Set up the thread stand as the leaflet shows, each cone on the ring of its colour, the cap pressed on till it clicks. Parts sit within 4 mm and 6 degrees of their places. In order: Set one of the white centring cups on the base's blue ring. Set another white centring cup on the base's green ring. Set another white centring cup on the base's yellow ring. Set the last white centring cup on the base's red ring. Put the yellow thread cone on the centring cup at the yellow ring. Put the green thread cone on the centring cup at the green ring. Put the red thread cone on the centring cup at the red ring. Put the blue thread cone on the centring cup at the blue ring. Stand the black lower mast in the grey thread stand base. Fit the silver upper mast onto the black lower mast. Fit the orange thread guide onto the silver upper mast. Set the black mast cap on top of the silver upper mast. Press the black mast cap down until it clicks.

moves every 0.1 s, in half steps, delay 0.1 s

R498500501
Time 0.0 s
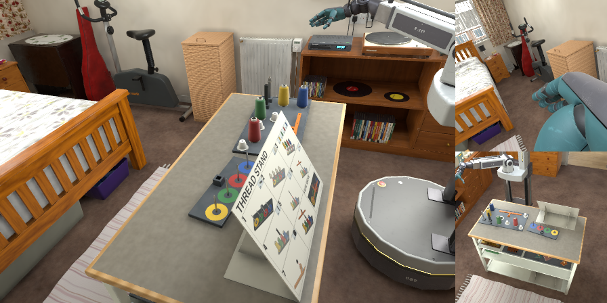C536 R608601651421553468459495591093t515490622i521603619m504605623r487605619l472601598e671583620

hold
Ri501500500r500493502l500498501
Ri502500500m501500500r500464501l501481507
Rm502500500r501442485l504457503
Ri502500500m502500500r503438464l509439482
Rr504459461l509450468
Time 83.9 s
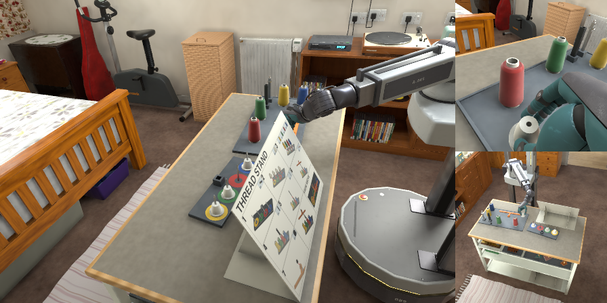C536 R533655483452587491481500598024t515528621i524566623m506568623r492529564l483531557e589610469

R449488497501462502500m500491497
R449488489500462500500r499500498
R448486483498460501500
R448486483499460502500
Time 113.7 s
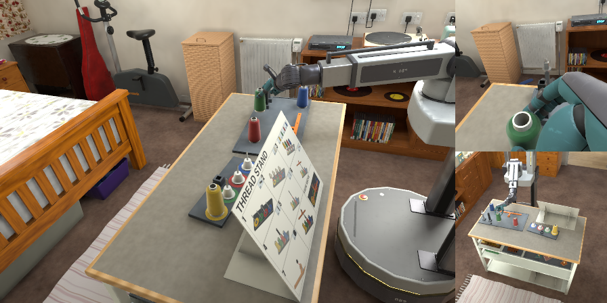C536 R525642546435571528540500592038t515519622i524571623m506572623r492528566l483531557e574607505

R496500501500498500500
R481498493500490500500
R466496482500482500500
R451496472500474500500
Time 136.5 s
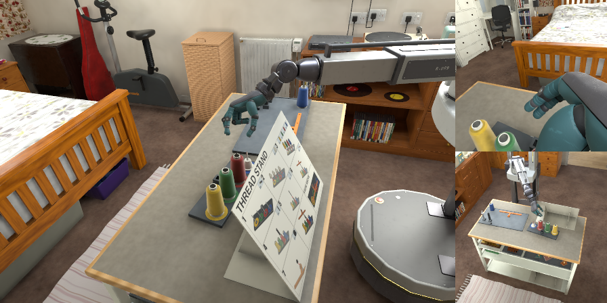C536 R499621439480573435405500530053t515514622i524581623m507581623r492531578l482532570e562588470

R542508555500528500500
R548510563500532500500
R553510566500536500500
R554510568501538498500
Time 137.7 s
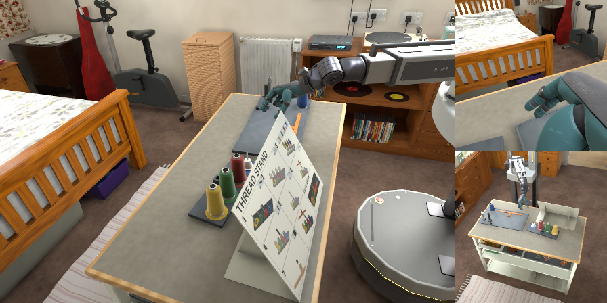C536 R529627479441573466450501587056t515512622i524583623m506583623r492531578l482532570e599594478

R550512569501538498500
R550512569501538498500
R550512569502538499500
R550512569500540500500
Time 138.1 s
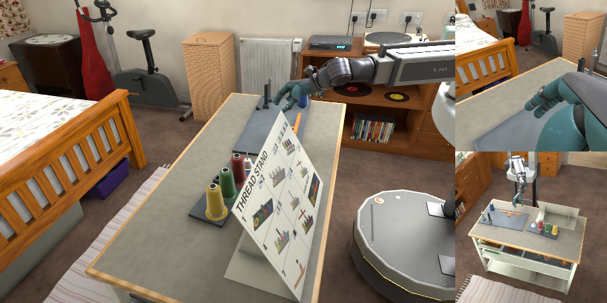C536 R540630494435574483476501597056t515512622i524583623m506583623r492531578l482532570e606595480

R550512569499540498500
R550512569501538496500
R548512570501538498500
R549514572499540498500
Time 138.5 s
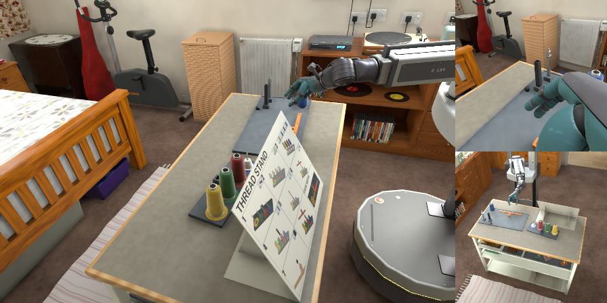C536 R552632511433574505508500600056t515512622i524583623m506583623r492531578l482532570e611598484

R548514570499538498500
R548512570499538498500
R548512570499540498500
R548512570501540498500
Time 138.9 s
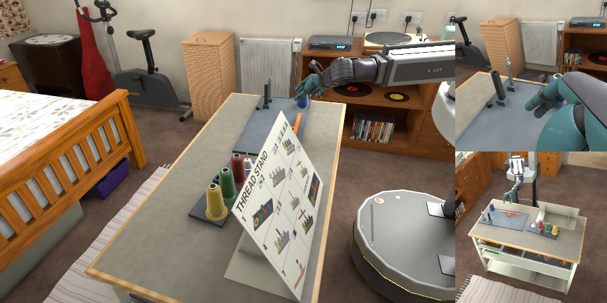C536 R562634525436574520531501595056t515512622i524583623m506583623r492531578l482532570e612599489

R548512570501538498500
R548514570499538498500
R548514570499538496500
R546512570499538496500
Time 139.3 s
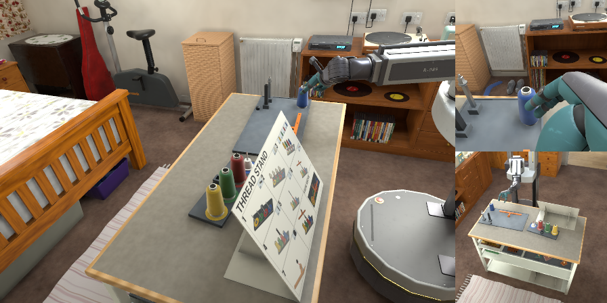C536 R574637542446575539560501580056t515512622i524583623m506583623r492531578l482532570e611601499

R543510565499536498500
R539510558499534498500
R529508544499526498500
R519506530500516500500
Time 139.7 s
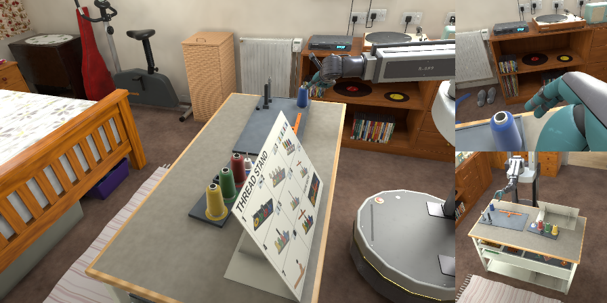C536 R583639554457575550576500565056t515512622i524583623m506583623r492531578l482532570e610602506

R509504516500508500500
hold
hold
hold
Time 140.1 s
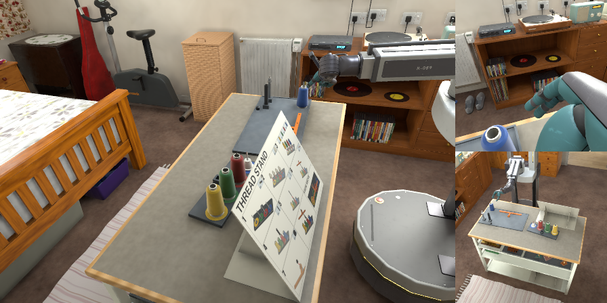C536 R586639558461575553581501559056t515512622i524583623m506583623r492531578l482532570e609603509

hold
hold
R498502501
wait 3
R488516516
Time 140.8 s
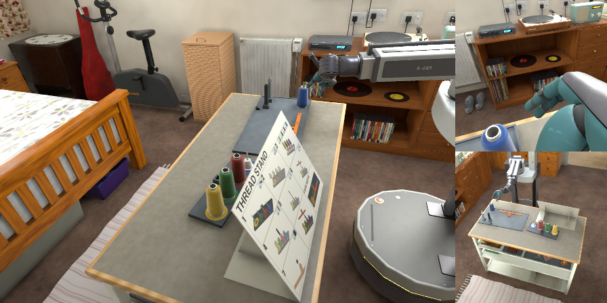C536 R585640557461575553581500559056t515512622i524583623m506583623r492531578l482532570e609603509

R477530529
R471538537499500498500
R471538537
R477534529
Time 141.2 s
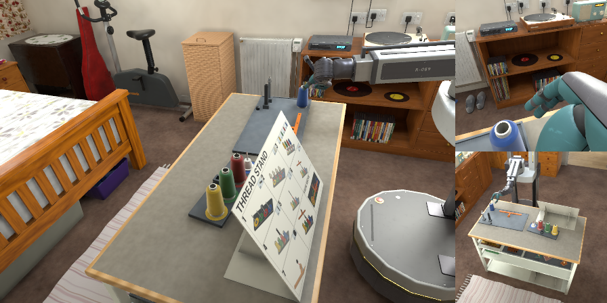C536 R581646563462576553581500559056t515512622i524583623m506583623r492531578l482532570e603609515

R483526521
R488522518
R490518515
R494510510
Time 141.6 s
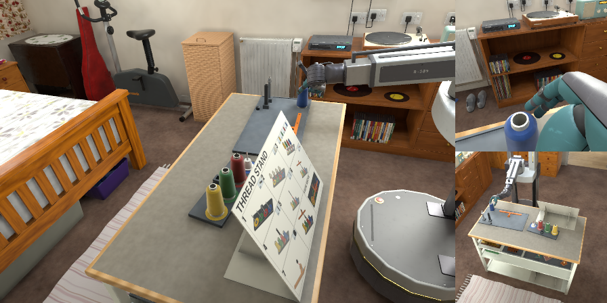C536 R577651567462576553581500559056t515512622i524583623m506583623r492531578l482532570e600613517

R497504505
hold
Rt500504500i500499500m500496500
Rt500507500i500496500m500492500
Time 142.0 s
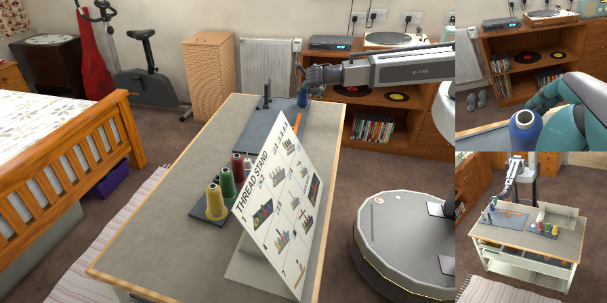C536 R577653568461576553581500559056t515512622i524583623m506583623r492531578l482532570e599614518

Rt500511500i500492500
Ri500491500m500494500
Rt500502500i500496500m500497499
Rt500501499i499503500m500494498r500500498l500500499
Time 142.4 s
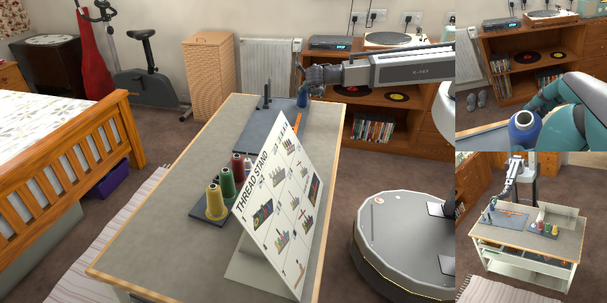C536 R577653568461576553581500559041t515520623i524575623m506576624r492531578l482532570e599614518

Rt501510497i499500500m500490497r500499496l501499497
Rt501517495i499495499m500489497l501499496
R500494500r500499496l502499496
R500484500t501521494i500490498m500484496r500499496l502500496
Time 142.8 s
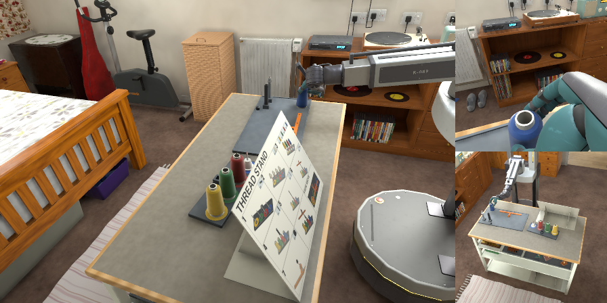C536 R577653568461576553581500559038t516521621i523575623m506574623r492530575l483531567e599614518

R499472502r500499496l501500496
R499460502i499492499r500499496l501499496
R501458502r500499496l500499496
R501462502r500499496l500500496
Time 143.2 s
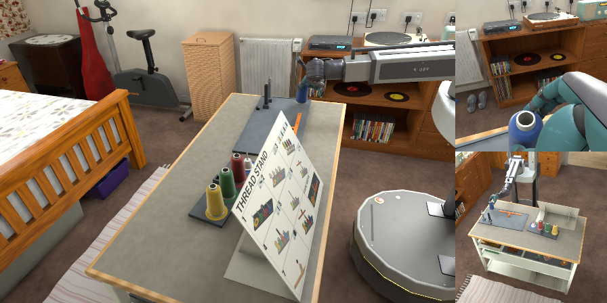C536 R577646568462576553581500559038t516521622i524573623m506573623r492529571l484530562e599609518

R499474502r500499496
Rr500499496
hold
Rr500500497l500500499
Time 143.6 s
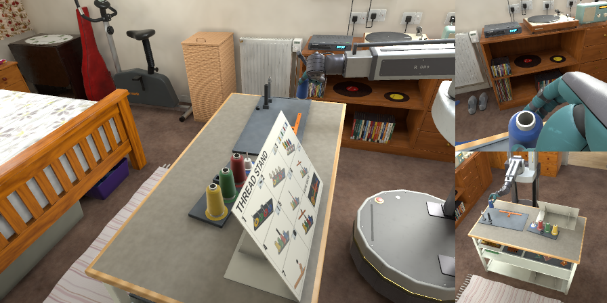C536 R577641568462576553581500559038t516521622i523573623m506573623r492528567l483531558e599605518

hold
R494498493500494500500
R486496479500486500500
R478496465500478500500t500521494r500501498
R469494457499470498500
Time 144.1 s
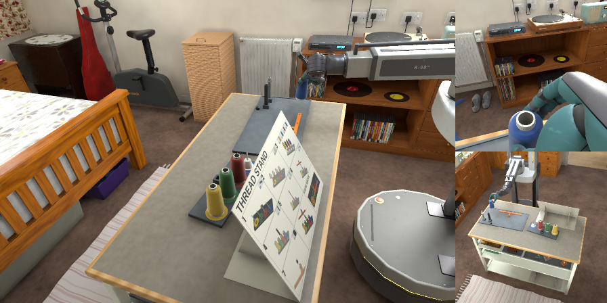C536 R575641566459576551578500563038t516521622i523573623m506573623r492528566l483531557e600604516

R463494450499464498500
R462494446500462500500
R462492446498462501500
R463492448498462499500
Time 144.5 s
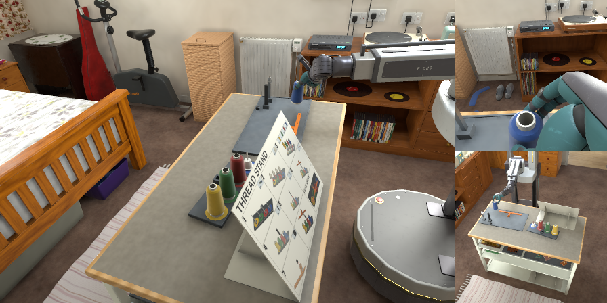C536 R567640555448576539560499580038t515521622i523573623m506573623r492529565l483531557e604603508

R460492447499462498500
R461492448500462500500
R460492447500462500500
R461492448500462500500
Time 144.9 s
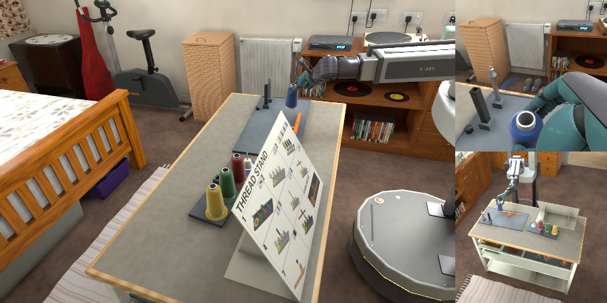C536 R559638542441577523535499594038t515521622i523573623m506573623r492529565l483531557e606602502

R461492448500462500500
R460492447498462501500
R461492448498462499500
R461492448499462498500
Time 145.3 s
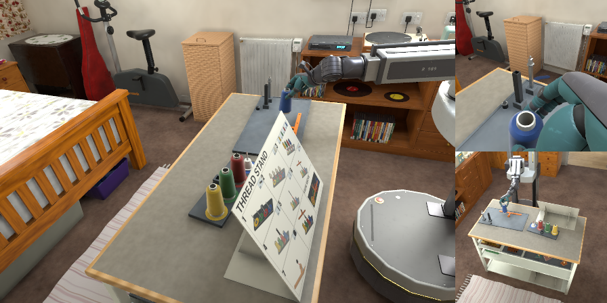C536 R549637528437577504504499600038t515521622i523573623m506573623r492529565l483531557e607600497

R459492449500462500500
R459492447500462500500
R459492449500464500500
R459492449500462500500
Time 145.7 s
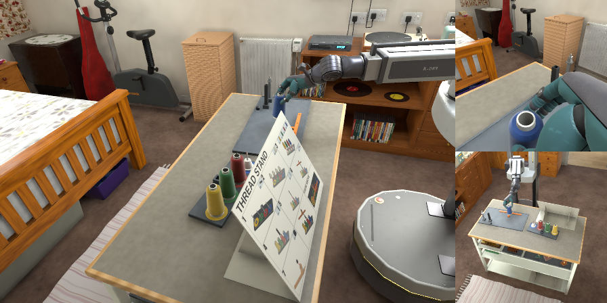C536 R540635515439578487476498597038t515521622i523573623m506573623r492529565l483531557e605598495

R459490449500462500500
R459490449500462500500
R457492448500462500500
R457492448500462500500
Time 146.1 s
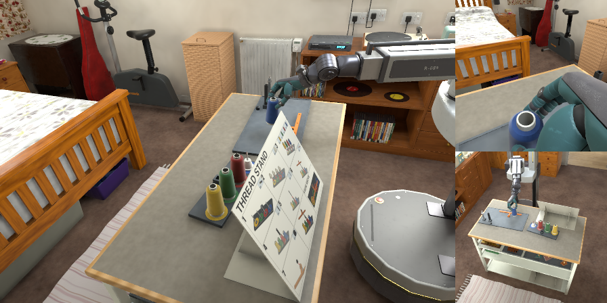C536 R533634504445579473453498588038t515521622i523573623m506573623r492529565l483531557e601597495

R457492450499462498500
R457492450499462498500
R457492448498462501500
R457492448498464501500
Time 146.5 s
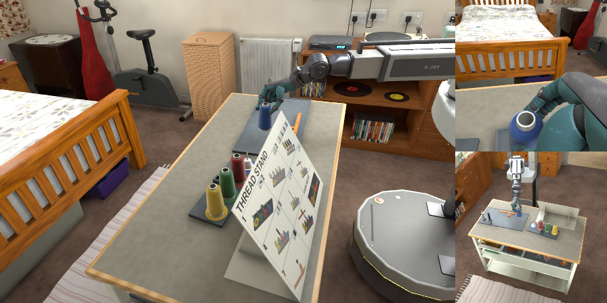C536 R523632490457580458428498569038t515521622i523573623m506573623r492529565l483531557e590595495

R457490448500464500500
R457490448500462500500
R459492449500464500500
R462492452500466500500
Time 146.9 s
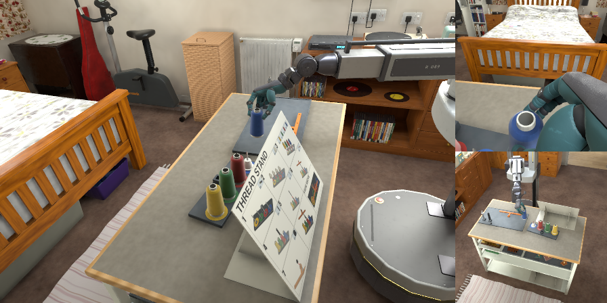C536 R514630477470580448412498547038t515521622i523573623m506573623r492529565l483531557e578594493

R469492461500472500500
R477494475498480501500
R487496489498488499500
R495498497
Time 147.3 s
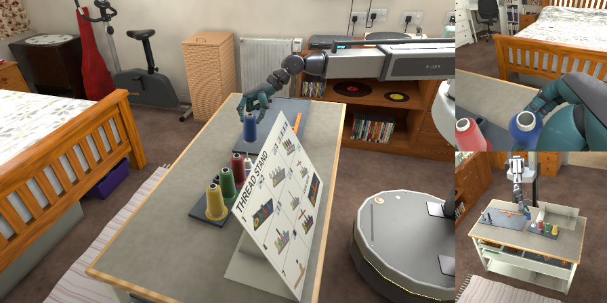C536 R509629470480580444405497531038t515521622i523573623m506573623r492529565l483531557e571593493

hold
hold
hold
R494502487
